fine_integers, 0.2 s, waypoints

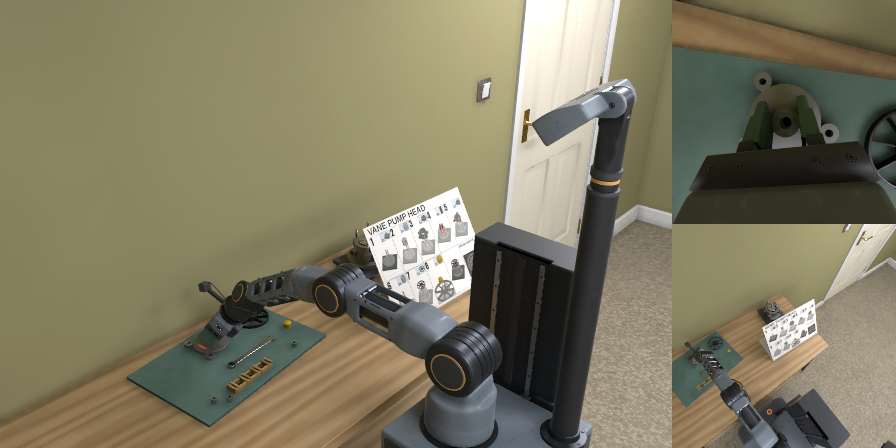R 164 -734 43, 32 -60 -73, -88 -47 0, 31. Base. Camera 979 597 1097, -63 -64 -43, -71 70 -2
16364,-73428,4306,22399,-13507,8827,3131,0,0,0

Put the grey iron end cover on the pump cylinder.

15955,-73372,9083,22258,-13568,8825,0,0,0,0
